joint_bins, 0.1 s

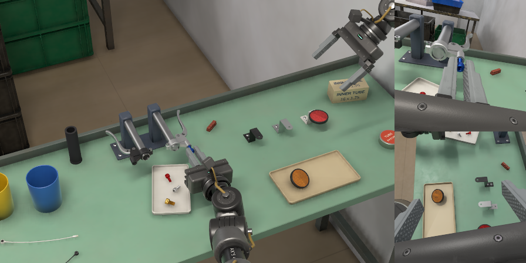R joints 161 20 112 117 71 32 -79, 410 -473 295, 56 48 -68, 75 -64 17, 110. L joints 74 -9 -103 60 18 -24 -102, 692 -247 112, 70 -71 -4, -71 -70 -5, 10. Torso joints 617. Camera 252 867 1305, 26 -68 -68, -93 -36 0

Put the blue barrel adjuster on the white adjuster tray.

128 128 128 128 128 128 128 255 119 128 146 129 122 132 152 0 128
